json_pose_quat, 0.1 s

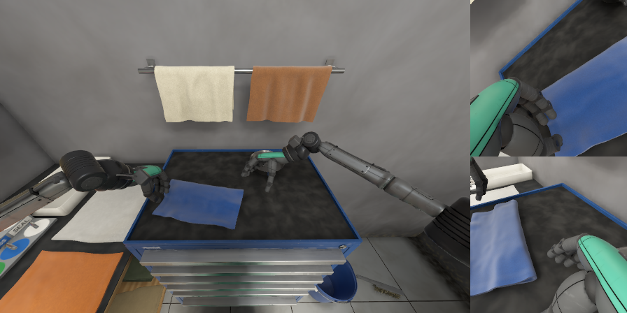R 489 -73 171, -44 43 -79, 70 72 0, 90, tips 15 -6 124, 21 99 125, 4 99 125, -13 100 121, -28 99 105. L 415 230 187, -1 -9 -100, -98 20 -1, 21, tips 15 -29 124, 21 -65 125, 4 -65 125, -13 -65 122, -28 -66 109. Base. Head 0 36. Camera 100 0 579, 79 0 -61, 0 -100 0
{"right": {"position": [0.489, -0.073, 0.171], "rotation": [0.301, -0.357, -0.876, -0.121], "gripper": 0.090, "thumb": [0.015, -0.006, 0.124], "index": [0.021, 0.099, 0.125], "middle": [0.004, 0.099, 0.125], "ring": [-0.013, 0.100, 0.121], "little": [-0.028, 0.099, 0.105]}, "left": {"position": [0.415, 0.230, 0.187], "rotation": [0.032, 0.631, -0.774, 0.032], "gripper": 0.021, "thumb": [0.015, -0.029, 0.124], "index": [0.021, -0.065, 0.125], "middle": [0.004, -0.065, 0.125], "ring": [-0.013, -0.065, 0.122], "little": [-0.028, -0.066, 0.109]}, "base": [0.000, 0.000, 0.000], "head": [-0.001, 0.629]}

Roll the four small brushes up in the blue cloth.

{"right": {"position": [0.484, -0.067, 0.171], "rotation": [0.286, -0.382, -0.870, -0.122], "gripper": 0.077, "thumb": [0.015, 0.003, 0.124], "index": [0.021, 0.091, 0.125], "middle": [0.004, 0.091, 0.125], "ring": [-0.013, 0.091, 0.121], "little": [-0.028, 0.097, 0.106]}, "left": {"position": [0.415, 0.228, 0.185], "gripper": 0.031, "thumb": [0.015, -0.023, 0.124], "index": [0.021, -0.071, 0.125], "middle": [0.004, -0.071, 0.125], "ring": [-0.013, -0.071, 0.122], "little": [-0.027, -0.073, 0.109]}, "head": [-0.003, 0.629]}
